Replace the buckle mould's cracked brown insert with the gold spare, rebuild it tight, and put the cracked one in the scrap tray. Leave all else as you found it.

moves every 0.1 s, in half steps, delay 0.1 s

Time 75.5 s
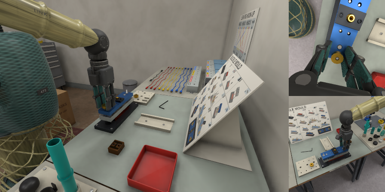C525 R458568377501600500593499462034e387471292

R512500477e498512490
R537500536e542496534
R540500577e566486562
R519500565
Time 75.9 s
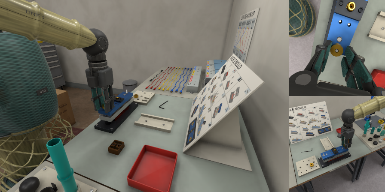C525 R460568377500600500593500462035e385474288

R487498525
R463498466
R459498425e435516438
R480498436e458520453
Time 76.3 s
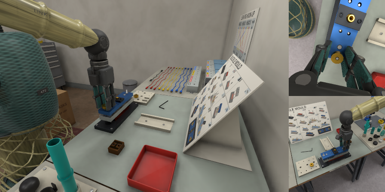C525 R458568377501600500593499462035e387471292

R511498474e498510490
R537498536e542496534
R539500579e566486562
R519500565
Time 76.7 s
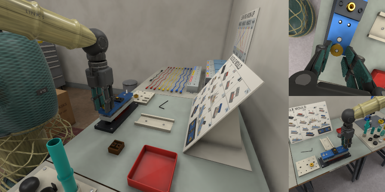C525 R460568377499600500593501462034e385474288

R487500525
R463498466
R461498426e435516438
R480496436e456520452
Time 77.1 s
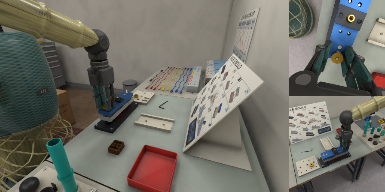C525 R458569377501600500593499462035e387471292

R513496475e496510489
R537500536e540494533
R540502577e565486562
R519500565
